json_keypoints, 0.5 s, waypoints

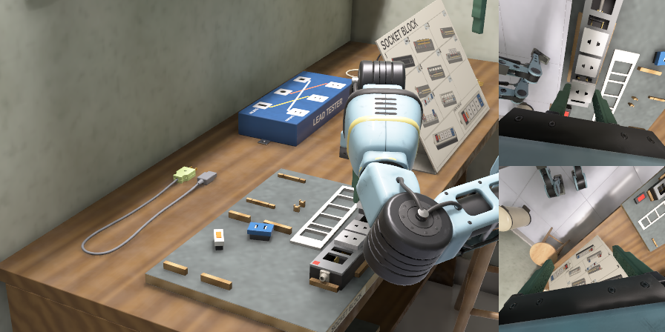R 428 61 324, 0 0 -100, 0 100 0, 110. L 325 438 96, 1 0 -100, 88 47 1, 41. Base. Camera -617 1253 733, 77 -47 -42, -52 -85 0
{"right": {"points": [427.6, 61.0, 444.3, 427.6, -4.0, 324.3, 427.6, 126.0, 324.3]}, "left": {"points": [323.4, 437.8, 216.4, 351.5, 451.8, 96.6, 297.9, 423.2, 96.1]}, "base": [0.0, 0.0, 0.000]}

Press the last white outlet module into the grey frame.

{"right": {"points": [427.7, 60.9, 444.3, 427.7, -4.1, 324.3, 427.7, 125.9, 324.3]}, "left": {"points": [324.4, 437.9, 210.1, 347.1, 449.0, 90.3, 304.0, 426.0, 90.0]}}
